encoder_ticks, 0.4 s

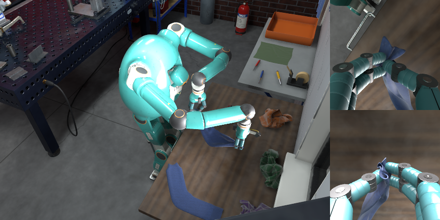R joints 79 48 -60 68 82 -92 125, 572 -240 937, 1 0 -100, -1 -100 0, 0, tips 0 -8 143, 12 8 145, -12 9 145. L joints 86 14 -68 104 -100 97 139, 293 -96 935, 0 0 -100, 82 57 0, 0, tips 0 5 142, 12 -7 145, -12 -6 144. Torso joints 487. Base. Camera 652 -1190 2078, -33 64 -70, 91 42 -4
2944,2592,1363,2822,2978,996,3473,0,0,-8,143,12,8,145,-12,9,145,3030,2209,1271,3233,911,3156,3634,0,0,5,142,12,-7,145,-12,-6,144,487,0,0,2048

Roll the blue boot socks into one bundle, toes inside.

2944,2593,1363,2823,2978,996,3474,0,0,9,133,12,-7,138,-12,-6,138,3031,2209,1271,3233,911,3157,3635,0,0,-11,133,12,8,138,-12,6,138,487,-1,-63,2048
